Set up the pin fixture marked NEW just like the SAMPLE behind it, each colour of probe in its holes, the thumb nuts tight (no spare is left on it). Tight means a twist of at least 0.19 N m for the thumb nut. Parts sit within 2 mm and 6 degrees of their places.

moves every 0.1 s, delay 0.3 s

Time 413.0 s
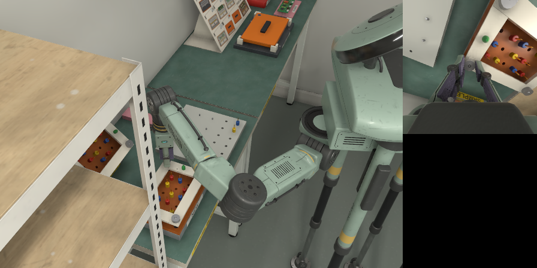C545 R471754478500600500486500401022e524710407

R500500500500513500500
R500501500500483500500e502496499
R500501500500459500500e504488500
R500500500500446500500
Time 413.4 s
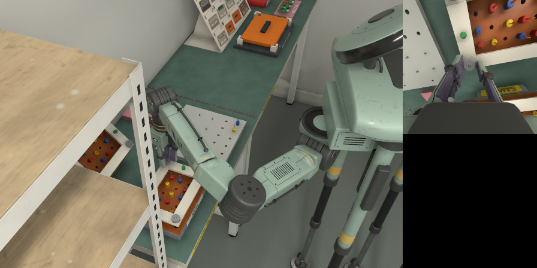C545 R471753478500600500439500420032e523712407

R500499500500443500500e506484500
R500500500500443500500e506483501
R501500500500444500500e507482501
R501500500501444500500e507482502
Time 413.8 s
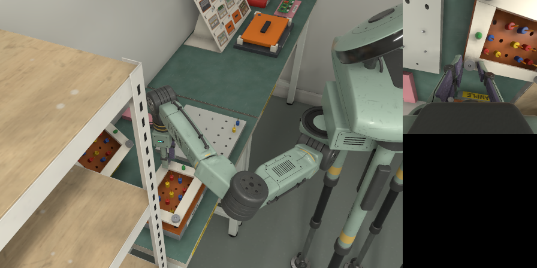C545 R471754479500600500503500400032e525707408

R500499500501444500500
R500500500500443500500e501498500
R500500500500444500500
R500500500500444500500e498504500
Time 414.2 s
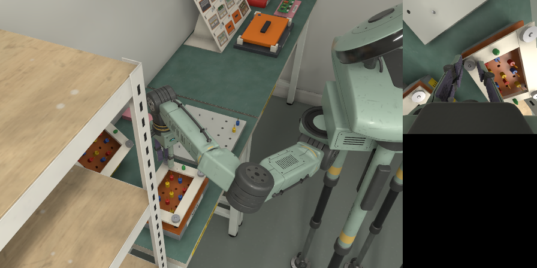C545 R471753479500600500574500433032e528700408

R500500500500443500500
R500500501500443500500e499501500
R500500500500445500500
R500500500501444500500e500499501
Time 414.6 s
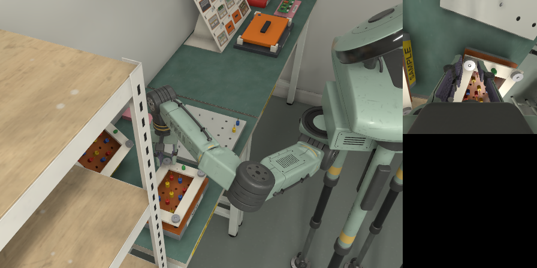C545 R471753479500600500600500508032e527701408

R500500500501444500500e499504499
R500500500500444500500
R500500500500443499500e498503500
R500500500500444499500
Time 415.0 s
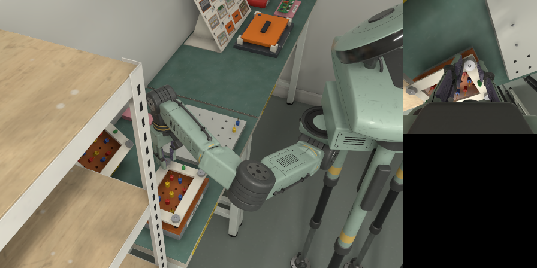C545 R471753479499600500564500577032e527700408

R499500500500443500500e501497501
R499500500500444500500e500500500
R500500500500444500500
R500500500500443500500e499503499
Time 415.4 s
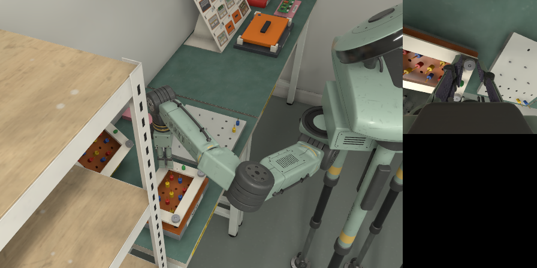C545 R471754479500600500488500599032e527700409

R500500500500444500500
R500500500500444500500e500501500
R500500500500444500500e500501500
R500500500500444500500
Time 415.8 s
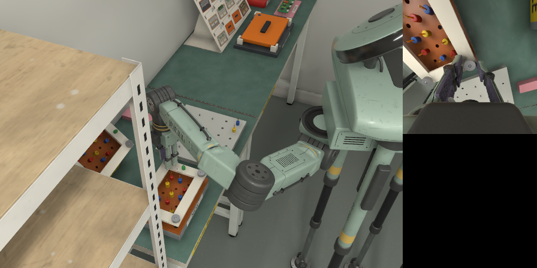C545 R471754479500600500420500560032e527700408

R500500500500448500483
R500499500500464500500
R500500500500483500500
R500500499500495500500
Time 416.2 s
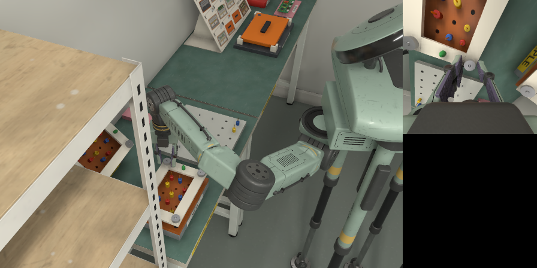C545 R471754479500600500401500486032e528698409

hold
hold
hold
hold
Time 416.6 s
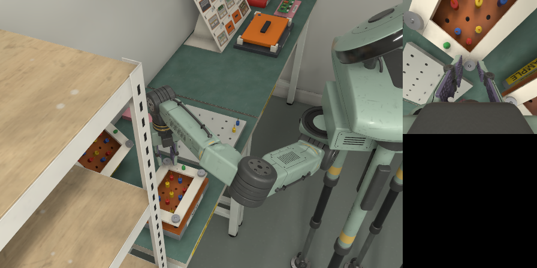C545 R471753478500600500404500471032e529697409

hold
R500500500500522500500e498505499
R500500500500545500500
R500500500500555500490e494518496
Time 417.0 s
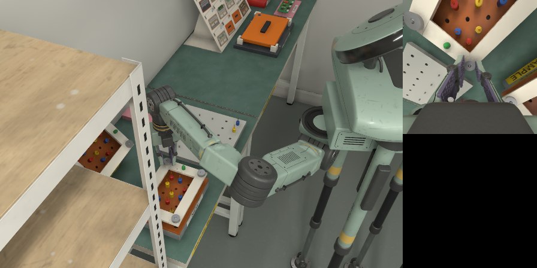C545 R471753478500600500404500471023e529697409

R500500501500556500500
R500500501500555500500e494516498
R500500501500557500500
R500500500500557500500e495515499
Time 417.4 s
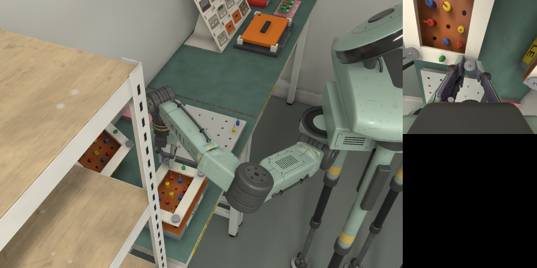C545 R471753479500600500408500539022e526703408

R500500500500555500500
R501500500500555500500e500503499
R501500500500555500500e501497500
R501500500500557500500e500503499
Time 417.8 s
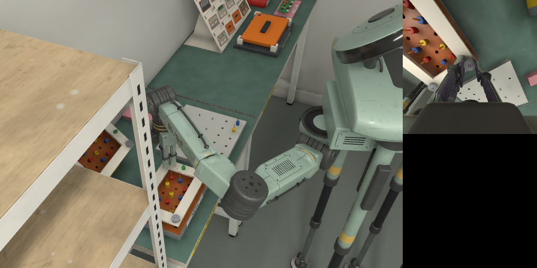C545 R471753479500600500466500594022e524710408

R500500500500556500500e500501500
R500500500500556500500e501497500
R500500500500556500500
R500500500500557500500e500500500
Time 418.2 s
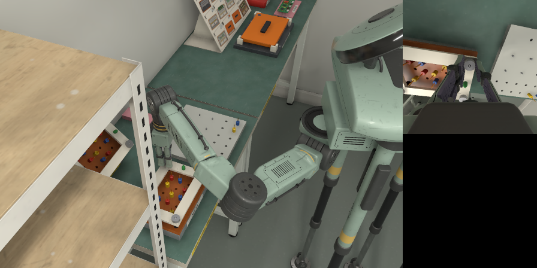C545 R471753479500600500544500590022e524710407

R500500500500556500500e502495500
R500501500500555500500
R500500500500556500500e501498500
R500500500500556500500e501497500
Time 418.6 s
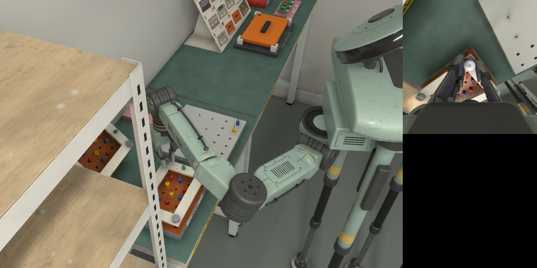C545 R471754479500600500595500530022e524710407

R500500500500557500500e500502499
R500500500500556500500e501497500
R500500500500557500500e501498500
R500501500500556500500e498506500
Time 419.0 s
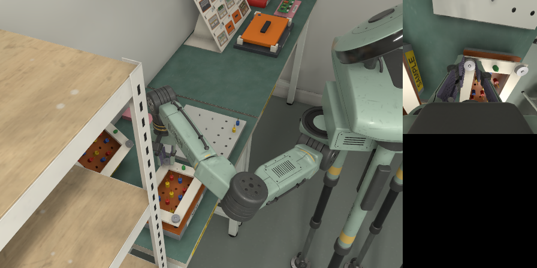C545 R471754479500600500588500453022e524710407

R500501500500556500500e500500500
R500501500500557500500e501499499
R500501500500555500500e499505499
R500501500500555500500
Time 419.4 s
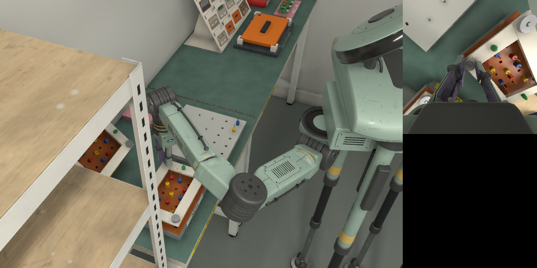C545 R471754478500600500526500403022e524710407

R500501500500553500510e496513500
R500501500500536500509
R500500500500513500500
R500499500500482500500
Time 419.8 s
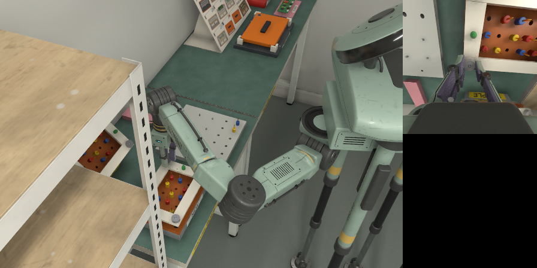C545 R471754479500600500450500413023e523714407

R500500500500458500500e504489499
R500500500500446500500
R500500500500445500500e506485499
R500500500500445500500
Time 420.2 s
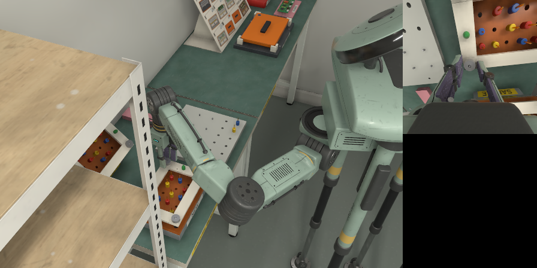C545 R471754478500600500465500406031e523713407

R500500500500443500500e507483500
R501499500500443500500
R500499500500444500500e507482501
R500500500501445500500
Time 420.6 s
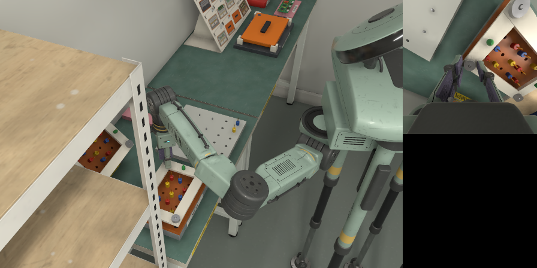C545 R471754479500600500543500410031e525706408

R500500500500445500500
R500500500500445500500e501497501
R500500501500444500500
R500500500500444500500e499504499
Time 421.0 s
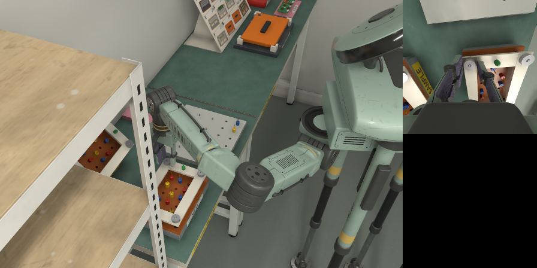C545 R471754478500600500595500469031e527700408

R500500500500443500500
R500500500500444500500e498504500
R500500500500443500500
R500500501500444500500e499502500
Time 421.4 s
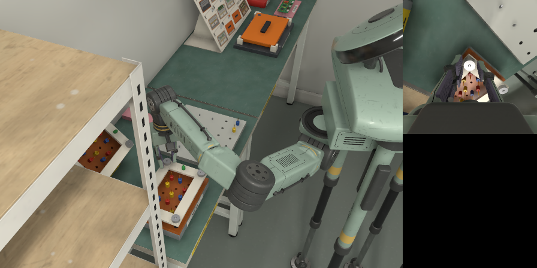C545 R471754479500600500589500546031e527700408

R500500500500444500500
R499500500501444500500e500499500
R499500500500444500500e499504499
R500500500500444500500
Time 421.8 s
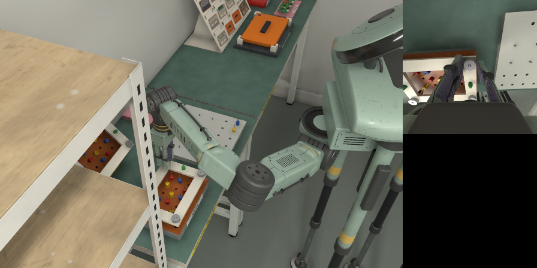C545 R471754479500600500528500596031e527700408

R500500500500443500500e499504499
R500499500500443500500
R500501500500444500500
R500501500500444500500e500500500
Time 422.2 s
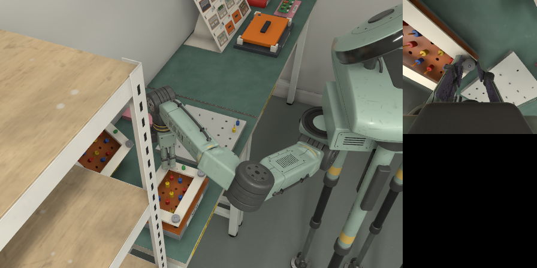C545 R471754479500600500449500586031e527701408

R500500500500443500500
R500500500501445500500
R500499499500447500483e507483503
R500499499500464500500
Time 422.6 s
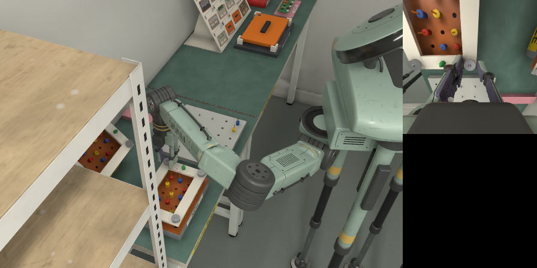C545 R471754479500600500403500524031e527700408

R499500500500483500500
R500501500
hold
hold
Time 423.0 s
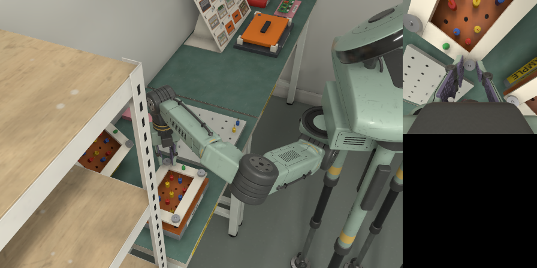C545 R471754479500600500404500471023e529695410

R500501500500500500500
hold
hold
R500501500500522500490
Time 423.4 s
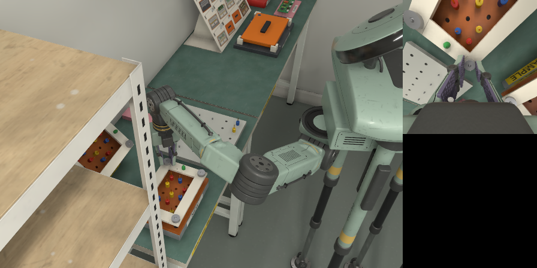C545 R471754479500600500405500470022e529695409

R500501500500545500500e495515496
R500501500500556500500
R500501500500556500500e494517497
R500501500500556500500
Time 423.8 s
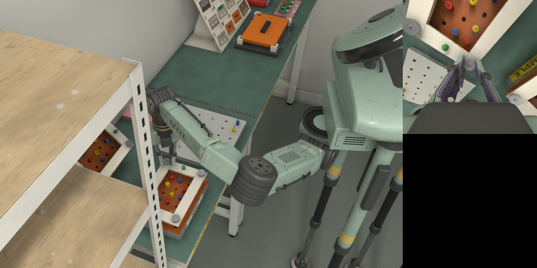C545 R471754479500600500400500500022e528698409

R500501500500557500500
R500501500500557500500e494518498
R500501500500557500500
R500501500500556500500e496513499
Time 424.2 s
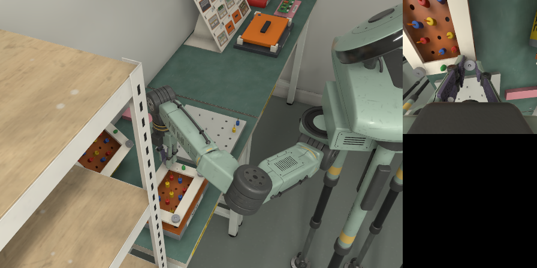C545 R471754479500600500430500571022e525706408

R500501500500557500500e500500500
R500501500500557500500e501498500
R500501500500557500500e499505499
R500501500500557500500e501499499
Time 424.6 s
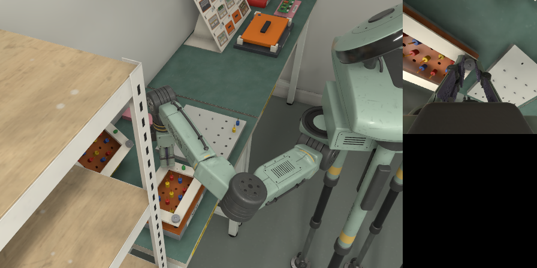C545 R471754479500600500503500600022e524710407

R500501500500557500500e501497500
R500501500500555500500
R500501500500556500500e501500499
R500501500500557500500e501498500
